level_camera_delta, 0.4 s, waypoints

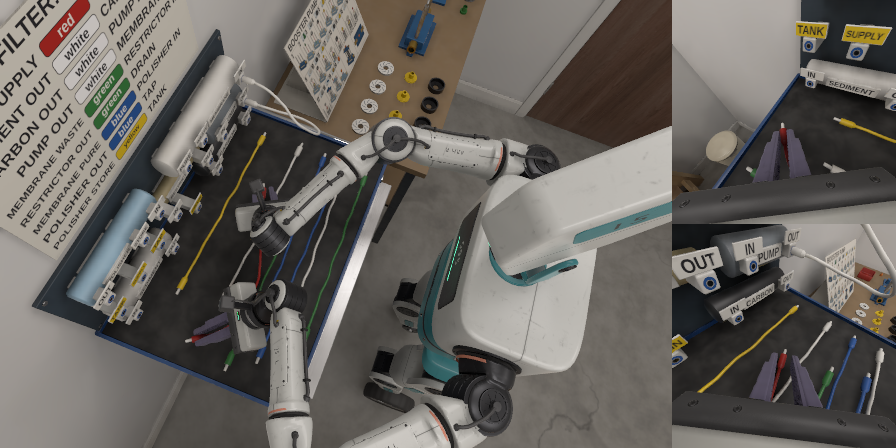R -81 991 474, -12 71 69, 98 -1 18, 24. L -190 982 127, -69 71 -17, -25 0 97, 12. Base. Camera 1030, 9 92 37, 100 -10 0

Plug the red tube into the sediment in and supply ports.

R495513509500514501500 L500500500500500500488 B500500500
